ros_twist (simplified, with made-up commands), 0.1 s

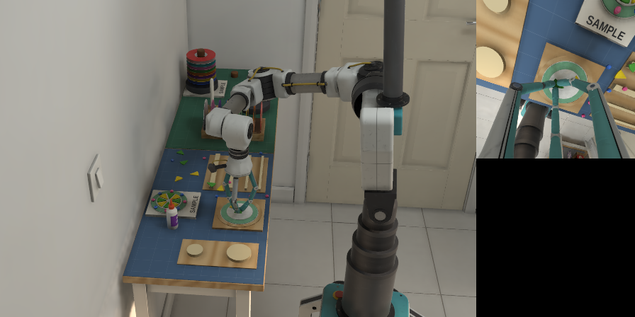R 431 48 806, 0 -1 -100, -4 -100 1, 6, tips 0 -8 199, 9 5 200, -9 5 199. Base. Camera 109 1666 2099, 16 -81 -56, -98 -20 0

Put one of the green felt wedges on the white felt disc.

twist: {linear: {x: 0.001, y: 0.002, z: -0.007}, angular: {x: 0.00, y: 0.00, z: 0.00}}
gripper: {position: 0.000}
thumb: {thumb_x: 0.000, thumb_y: 0.000, thumb_z: 0.000}
index: {index_x: 0.000, index_y: 0.000, index_z: 0.000}
middle: {middle_x: 0.000, middle_y: 0.000, middle_z: 0.000}
cmd_vel: {linear: {x: 0.000, y: 0.000}, angular: {z: 0.00}}
